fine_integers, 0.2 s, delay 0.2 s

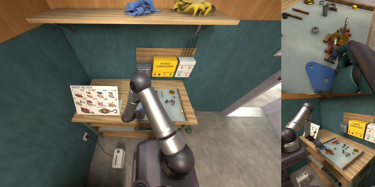R 451 171 57, 54 7 -84, 13 -99 0, 43, tips 15 7 124, 15 86 125, 6 43 74, -10 40 66, -22 39 59. Base. Camera 19 158 864, 63 2 -78, 3 -100 0
45078,17148,5711,-29731,-1914,-8865,4285,1508,692,12417,1485,8647,12538,634,4308,7393,-970,3976,6627,-2155,3894,5946,0,0,0

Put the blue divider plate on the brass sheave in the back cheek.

45059,17178,4440,-29773,-1918,-8728,4285,1497,721,12418,1489,8644,12540,635,4309,7403,-972,3980,6643,-2151,3876,5962,0,11,1
